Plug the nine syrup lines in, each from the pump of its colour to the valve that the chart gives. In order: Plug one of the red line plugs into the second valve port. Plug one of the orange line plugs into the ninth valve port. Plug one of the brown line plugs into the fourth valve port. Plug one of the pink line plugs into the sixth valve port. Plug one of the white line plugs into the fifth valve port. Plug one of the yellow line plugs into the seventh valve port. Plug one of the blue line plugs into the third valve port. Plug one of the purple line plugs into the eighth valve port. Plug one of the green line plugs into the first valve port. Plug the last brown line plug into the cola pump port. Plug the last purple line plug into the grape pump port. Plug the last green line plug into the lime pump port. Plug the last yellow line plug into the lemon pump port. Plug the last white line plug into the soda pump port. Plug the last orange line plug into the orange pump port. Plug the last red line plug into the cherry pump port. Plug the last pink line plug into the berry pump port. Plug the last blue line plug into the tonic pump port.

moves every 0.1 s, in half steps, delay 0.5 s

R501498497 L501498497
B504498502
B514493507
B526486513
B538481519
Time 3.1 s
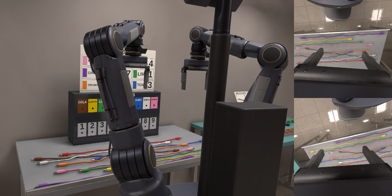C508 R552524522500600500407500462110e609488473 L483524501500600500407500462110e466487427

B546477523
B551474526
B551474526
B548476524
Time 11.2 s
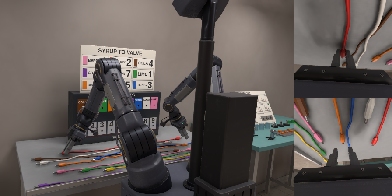C508 R559602600548585523457500590029e575495556 L403610541452585477544500410014e458505506

L527464524500538500500
L530472527500538500500
L536478528502538499500
L538484529502538499500
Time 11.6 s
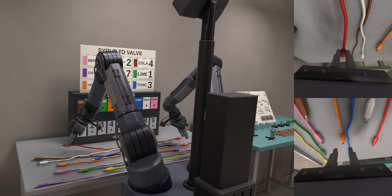C508 R559602600548585523457500590029e575495556 L405600544448585490518500402014e460498497

L539488531500536500500
L539492531500538500500e493498488
L540496533500538500500
L539500534500538500500
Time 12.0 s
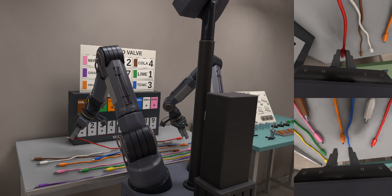C508 R559602600548585523457500590029e575495556 L411594550447585506489500401014e462494490

L539500538501538497500
L534502538501536497500
L531506540500538500500
L526510540500538500500
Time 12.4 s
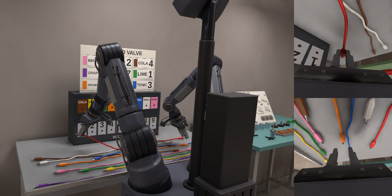C508 R559602600547585523457500590029e575495556 L420593558451585520461500408014e462493487

L521510543502538499500
L515510540502532499500
L512510535500528500500
L507510530502526499500
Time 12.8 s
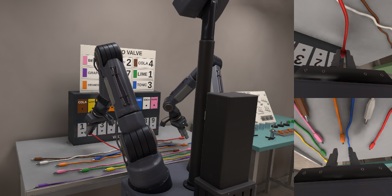C508 R559602600547585523457500590029e575495556 L427593567459585533437500423014e460494487

L504510525502520499500
L501512522500510500500
L500508516500504500500
L499504507
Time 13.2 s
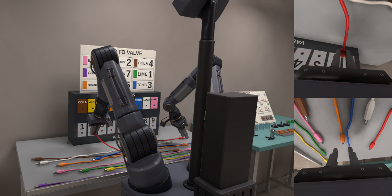C508 R559602600547585523457500590029e575495556 L430596576469585542419500441014e456497490

hold
L501498497
hold
hold
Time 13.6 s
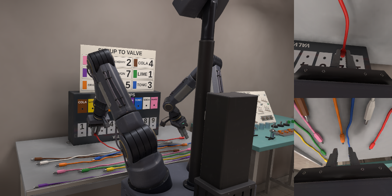C508 R559602600547585523457500590029e575495556 L430599581474585545414500449014e453500493

hold
hold
hold
hold
